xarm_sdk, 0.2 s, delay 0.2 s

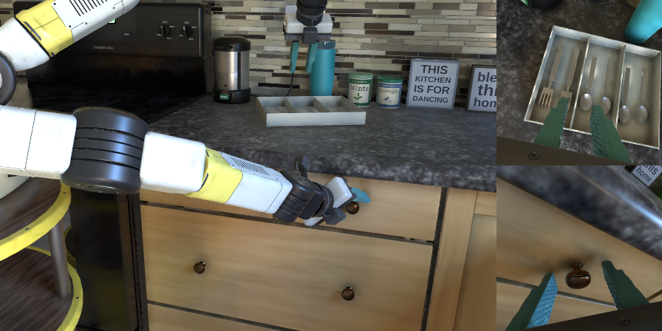R 740 466 44, 37 84 -39, 71 1 70, 60. L 562 720 309, -20 46 -87, 92 39 0, 30. Camera 811 -546 484, -28 90 -33, 95 30 1
right.set_servo_cartesian([739.7, 465.7, 44.2, 118.9, -36.7, 138.1])
right.set_gripper_position(464)
left.set_servo_cartesian([562.5, 719.7, 309.2, 180.0, -29.9, 113.1])
left.set_gripper_position(235)

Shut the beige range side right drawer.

right.set_servo_cartesian([723.2, 445.3, 56.7, 118.2, -36.8, 139.0])
left.set_servo_cartesian([562.4, 719.6, 309.0, 180.0, -29.9, 113.2])
